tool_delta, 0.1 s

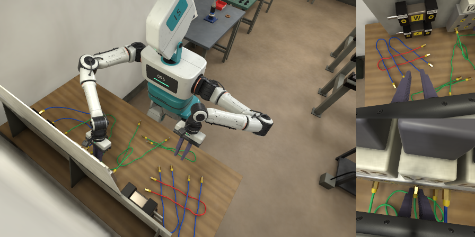R -338 1026 422, -18 95 -27, -82 0 57, 15. L 88 855 384, -20 93 -30, -83 0 56, 26. Base. Camera 1095, 8 82 57, 100 -9 0

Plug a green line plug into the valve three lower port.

R500500500500500500510 B500500500
